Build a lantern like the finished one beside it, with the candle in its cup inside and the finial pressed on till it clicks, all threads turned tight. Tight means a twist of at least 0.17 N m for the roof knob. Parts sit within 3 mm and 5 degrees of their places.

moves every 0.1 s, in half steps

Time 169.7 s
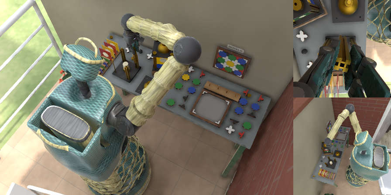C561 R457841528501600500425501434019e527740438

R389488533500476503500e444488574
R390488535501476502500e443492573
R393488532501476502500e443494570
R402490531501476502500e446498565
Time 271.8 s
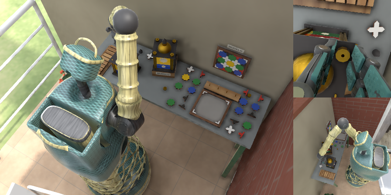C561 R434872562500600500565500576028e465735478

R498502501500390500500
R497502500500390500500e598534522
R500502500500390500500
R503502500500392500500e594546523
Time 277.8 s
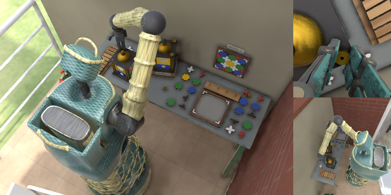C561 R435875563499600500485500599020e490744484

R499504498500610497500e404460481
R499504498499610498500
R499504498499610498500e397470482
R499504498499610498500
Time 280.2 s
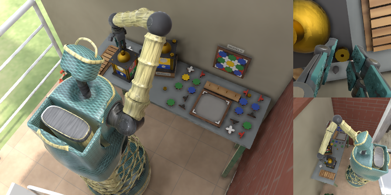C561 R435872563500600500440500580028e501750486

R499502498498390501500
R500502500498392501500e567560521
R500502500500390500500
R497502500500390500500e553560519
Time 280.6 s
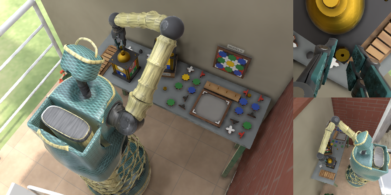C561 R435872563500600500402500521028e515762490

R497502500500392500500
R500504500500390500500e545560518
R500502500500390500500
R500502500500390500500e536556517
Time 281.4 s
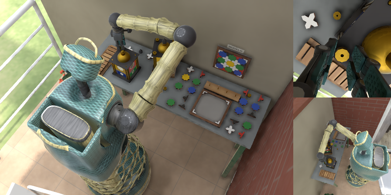C561 R435872563500600500498500400028e532786497

R499502498500394500500e520546512
R500502500500396500500e516542510
R498502501500394500500e516544510
R498502501500394500500
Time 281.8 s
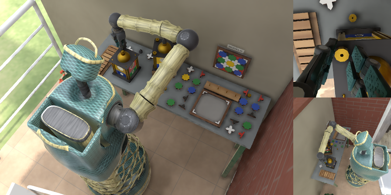C561 R435872563500600500570500428028e535796499

R500502500500394500500e513542510
R499502498500396500500
R500504500500396500500e507536509
R500502500500396500500e507538509
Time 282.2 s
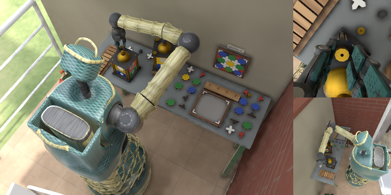C561 R435872563500600500600500498028e538804501

R500510500500394500500e510544510
R500520500502396499489e506542511
R499522498500422500500e502530509
R497512500500464500500e501514504
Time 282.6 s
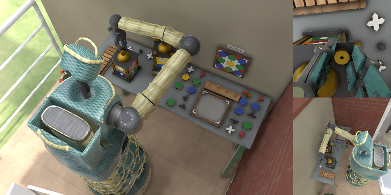C561 R435875562500600500577500564028e539812503

Re498500501
hold
hold
hold
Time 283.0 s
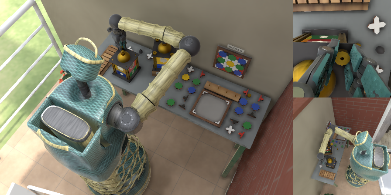C561 R435875563500600500575500567021e539812503

R500502500500528500495e499494498
R500502500500570500500e499484496
R500502500500596500500
R500502500500604500500e492466493
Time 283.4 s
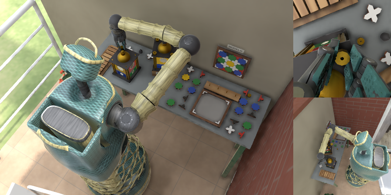C561 R435875563500600500596500529021e539808502

R500502500500604500500e492470493
R500502500500604500500e491468495
R500502500500606500500e489464493
R500502500500606500500e488462491
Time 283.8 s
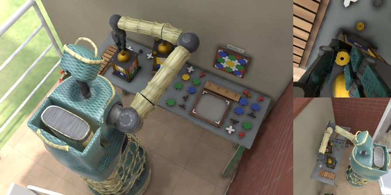C561 R435875563500600500588500453021e537801501

R500502500500606500500e487462493
R500502500500604500500e484460492
R500500500500604500500e484462492
R500500500499604498500
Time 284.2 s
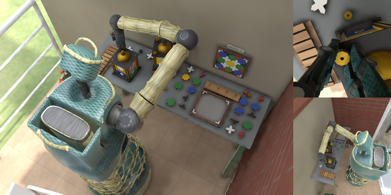C561 R435875563500600500539500408021e534793499

R500500500499606498500e478454492
R500500500500608500500
R500500500500610500500e476452488
R500500500499610498500e473452488
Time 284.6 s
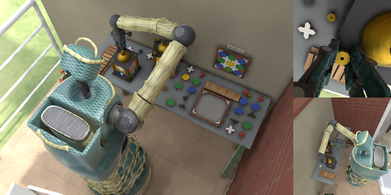C561 R435875563500600500451500413021e529783497

R500500500499610498500e467450487
R499500498502610499500e465448487
R499500498502610499500
R500500500499608498500e455442484
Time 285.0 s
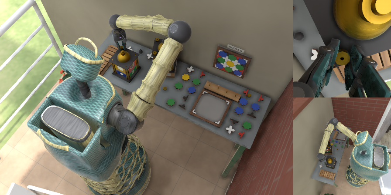C561 R435875563500600500403500476021e522772494

R500500500499610498500e452444484
R500500500499610498500
R499500498500610500500e441440483
R499500498500610497500e438442482
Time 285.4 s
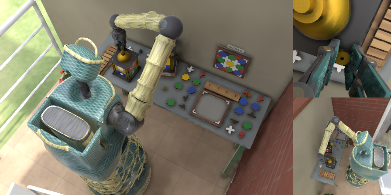C561 R435875563499600500416500555021e511760490

R499500498500610497500
R499500498500610500500e426444479
R499500498500610500500e421448480
R500500500499610498500e414450481
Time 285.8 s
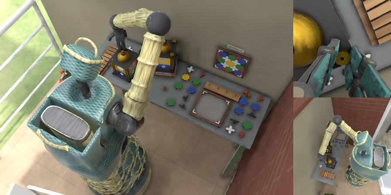C561 R435875563499600500474500597021e496748486

R499500498499610498500e408454480
R499500498500610497500e404458478
R499500498500608497500
R500500500500598497500e410470482
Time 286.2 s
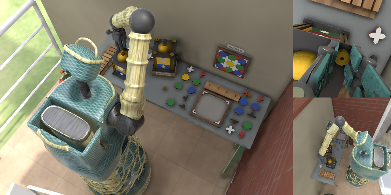C561 R435875563499600500561500579021e477739482

R499500498500584497500e411474483
R499500498499570498500e391476481
R500500500500540500500
Re464494493
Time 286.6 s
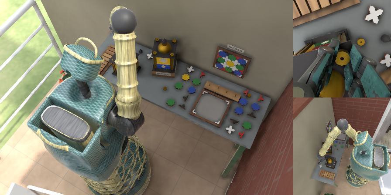C561 R435875563500600500592500540021e459735479

hold
hold
R500500500500498497510
R500500500500498497507
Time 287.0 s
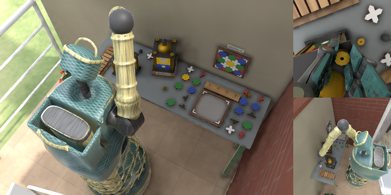C561 R435875563500600500592500540021e457735478

R499502498500500500500
hold
R500500500500486500500
R500488500500444500500e557502501
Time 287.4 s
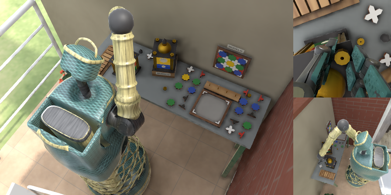C561 R435875563500600500590500544028e457735478

R500480500500406500500e594508503
R503488500500392500500e604518510
R502498499500390500500e600530518
R497502500500390500500
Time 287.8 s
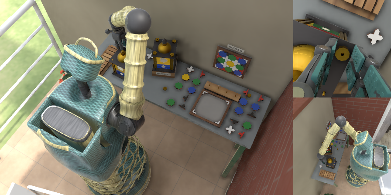C561 R435872562500600500536500593028e478738480

R498502501500390500500e593542521
R500502500498390501500
R503502500498390501500e588552522
R500502500500390500500e584554523
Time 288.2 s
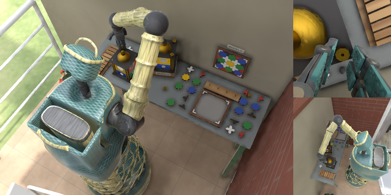C561 R435872563500600500455500589028e498748485

R497502500500390500500
R497504500500390500500e568558523
R500504500500390500500e567562521
R500502500500390500500e560562519
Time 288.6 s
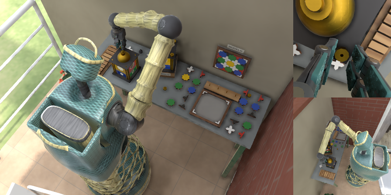C561 R434872563500600500407500537028e513760489

R500502500500390500500
R497502500500390500500e548558519
R497502500500390500500
R500504500500390500500e539558518
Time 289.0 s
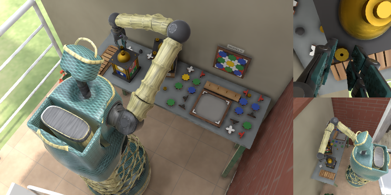C561 R435872563500600500415500448028e523772493

R500502500500390500500
R500502500500390500500e531554517
R497502500500392500500e528554516
R497504500500394500500e524552514
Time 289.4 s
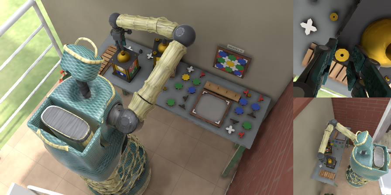C561 R435872563500600500470500404028e531784496

R500502500500394500500e520546512
R500502500500394500500e519544511
R500502500500394500500e517544512
R500502500500394500500e514542512
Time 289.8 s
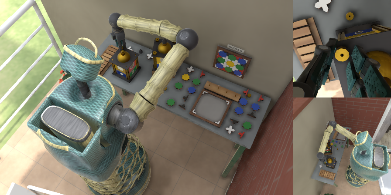C561 R435872563500600500556500417028e535794499

R500502500500394500500e511540511
R499504498500396500500e510540510
R500502500502396499500e509536508
R500502500502394499500e507536509
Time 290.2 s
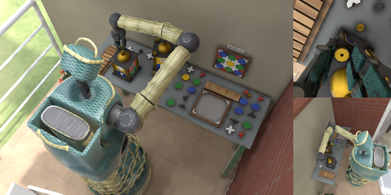C561 R435872563500600500598500481028e537802501

R499502498500394500500e507536509
R498510501500394500500e507540509
R500520500500396500489e506542511
R500520500499424498500e505534509
